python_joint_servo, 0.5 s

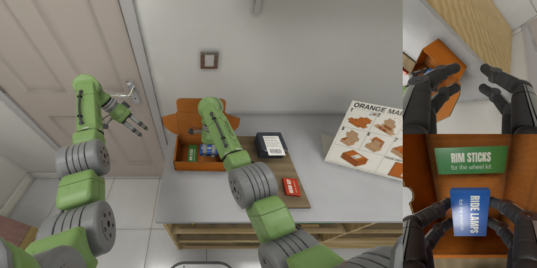R joints -17 22 59 17 42 -121 60, 599 -33 918, -1 0 -100, 100 -2 -1, 51, tips 19 -33 147, 18 34 147, -18 33 146, -18 -34 146. L joints 20 43 38 21 87 -143 -90, 641 274 1011, 0 -50 -86, 71 61 -36, 30, tips 19 23 146, 18 -23 147, -18 -24 147, -18 23 147. Torso joints 727. Base. Head 0 48. Camera 114 2 1572, 67 0 -75, 0 -100 0
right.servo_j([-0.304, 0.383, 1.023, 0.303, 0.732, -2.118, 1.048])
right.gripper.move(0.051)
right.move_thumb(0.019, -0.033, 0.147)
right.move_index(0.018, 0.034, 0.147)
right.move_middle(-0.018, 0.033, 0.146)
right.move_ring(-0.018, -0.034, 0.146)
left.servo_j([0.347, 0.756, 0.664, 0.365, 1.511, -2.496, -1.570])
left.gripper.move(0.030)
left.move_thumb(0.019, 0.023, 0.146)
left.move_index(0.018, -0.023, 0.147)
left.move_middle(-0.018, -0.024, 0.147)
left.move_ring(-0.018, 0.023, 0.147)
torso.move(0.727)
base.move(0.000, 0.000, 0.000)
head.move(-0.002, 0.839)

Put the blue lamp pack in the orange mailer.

right.servo_j([-0.304, 0.386, 0.892, 0.336, 0.650, -1.970, 0.965])
right.gripper.move(0.036)
right.move_thumb(0.019, -0.023, 0.145)
right.move_index(0.018, 0.020, 0.144)
right.move_middle(-0.018, 0.020, 0.144)
right.move_ring(-0.018, -0.021, 0.144)
left.servo_j([0.347, 0.755, 0.665, 0.365, 1.511, -2.496, -1.570])
left.move_thumb(0.019, 0.023, 0.147)
